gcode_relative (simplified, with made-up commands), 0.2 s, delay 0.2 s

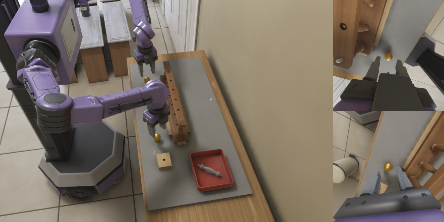R 474 -326 90, 0 2 -100, 73 68 1, 46. L 430 18 92, 1 -1 -100, -94 -34 0, 46. Base. Camera 487 -1022 988, 2 66 -75, 100 -3 0

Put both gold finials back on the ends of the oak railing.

T1 G91 G1 X0.5 Y0.8 Z0.7
